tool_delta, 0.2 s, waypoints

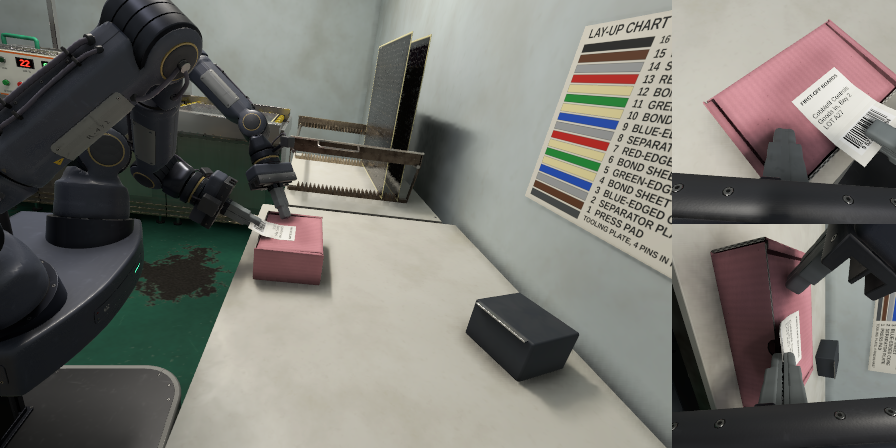R -136 307 709, 90 43 4, 43 -90 2, 0. L -80 309 790, 45 78 -43, -68 -2 -74, 0. Base. Camera 392, 5 37 93, 99 -14 0

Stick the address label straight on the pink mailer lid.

R500508502508500501500 L497500503500499500500 B500500500
